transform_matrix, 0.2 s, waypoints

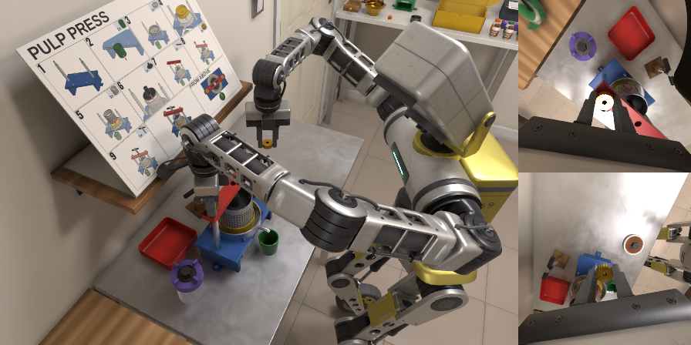R 409 -158 239, 0 -1 -100, -100 -3 0, 28. L 543 66 246, 0 0 -100, 5 -100 0, 29. Base. Camera 439 612 894, -1 -71 -71, -100 2 -1
right matrix: 0.033 -0.999 -0.003 0.409 -0.999 -0.033 -0.005 -0.158 0.005 0.004 -1.000 0.239; gripper: 0.028
left matrix: 0.999 0.049 -0.001 0.543 0.049 -0.999 -0.004 0.066 -0.001 0.004 -1.000 0.246; gripper: 0.029
base: 0.000 0.000 0.000

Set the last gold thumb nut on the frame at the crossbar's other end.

right matrix: 0.299 -0.954 -0.002 0.427 -0.954 -0.299 -0.006 -0.134 0.005 0.004 -1.000 0.260; gripper: 0.018
left gripper: 0.018
